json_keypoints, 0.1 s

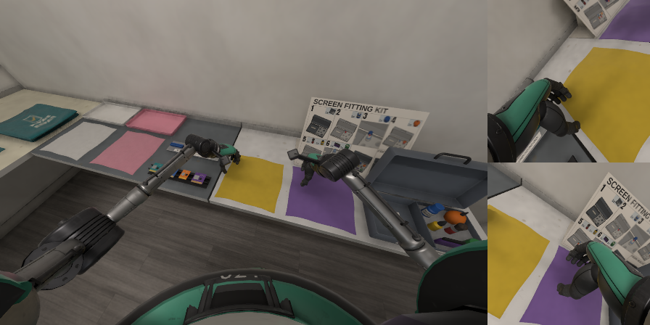R 424 -241 120, 2 9 -100, 93 -35 -1, 54, tips 15 13 124, 21 81 125, 4 81 125, -12 82 121, -28 84 109. L 533 30 56, -3 -5 -100, -73 68 -1, 54, tips 15 -12 124, 21 -82 126, 4 -82 125, -13 -82 122, -28 -84 109. Base. Camera 93 -4 604, 64 -3 -77, -5 -100 0
{"right": {"points": [421.3, -251.7, 239.4, 389.4, -227.7, 120.4, 458.3, -253.9, 119.4], "thumb": [15.3, 12.6, 124.3], "index": [20.8, 81.3, 125.3], "middle": [4.2, 81.3, 125.2], "ring": [-12.4, 82.1, 121.5], "little": [-27.6, 83.6, 109.3]}, "left": {"points": [536.8, 35.1, 175.9, 505.7, 54.9, 55.8, 560.0, 4.2, 56.3], "thumb": [14.7, -12.4, 124.3], "index": [21.1, -81.8, 125.6], "middle": [4.1, -81.7, 125.3], "ring": [-12.6, -82.1, 121.7], "little": [-27.6, -83.8, 109.2]}, "base": [0.0, 0.0, 0.000]}

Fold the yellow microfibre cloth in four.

{"right": {"points": [446.7, -194.3, 224.3, 414.8, -175.4, 104.3, 484.7, -199.8, 104.7], "thumb": [15.4, 12.4, 124.3], "index": [20.7, 81.2, 125.3], "middle": [4.1, 81.4, 125.2], "ring": [-12.4, 81.9, 121.5]}, "left": {"points": [536.8, 35.5, 175.9, 505.6, 55.2, 55.8, 560.1, 4.3, 56.4], "thumb": [14.8, -12.1, 124.4], "index": [21.1, -81.9, 125.7], "middle": [4.4, -81.7, 125.3], "ring": [-12.6, -81.9, 121.7]}, "base": [0.0, 0.1, 0.000]}
